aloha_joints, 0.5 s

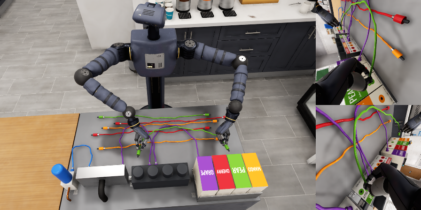R joints 104 33 -125 101 48 -30 -8, 629 -116 964, 70 -27 -66, 9 95 -30, 0, tips 16 40 124, 16 57 126, 7 46 62, -10 43 55, -22 42 50. L joints 79 70 -92 91 98 -33 -90, 624 388 965, 69 26 -68, -12 96 25, 0, tips 15 -45 122, 15 -62 127, 7 -45 62, -11 -43 56, -22 -42 50. Torso joints 722. Base. Camera 1167 -15 2052, -62 2 -79, 5 100 -2
[1.383, 1.222, -1.599, 1.589, 1.714, -0.578, -1.570, 0.00, 0.015, -0.045, 0.122, 0.015, -0.062, 0.127, 0.007, -0.045, 0.062, -0.011, -0.043, 0.056, -0.022, -0.042, 0.050, 1.819, 0.578, -2.189, 1.765, 0.836, -0.527, -0.133, 0.00, 0.016, 0.040, 0.124, 0.016, 0.057, 0.126, 0.007, 0.046, 0.062, -0.010, 0.043, 0.055, -0.022, 0.042, 0.050, 0.722, 0.000, 0.000, 0.000]

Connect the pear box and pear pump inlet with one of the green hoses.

[1.248, 1.011, -1.456, 1.146, 2.221, -0.796, -2.050, 0.00, 0.021, -0.079, 0.100, 0.026, -0.013, 0.097, 0.007, -0.045, 0.063, -0.011, -0.043, 0.055, -0.022, -0.041, 0.051, 1.686, 0.508, -2.131, 1.442, 1.580, -0.333, -0.864, 0.00, 0.018, 0.066, 0.112, 0.022, 0.028, 0.112, 0.007, 0.046, 0.061, -0.010, 0.044, 0.054, -0.022, 0.043, 0.050, 0.723, 0.000, 0.000, 0.000]
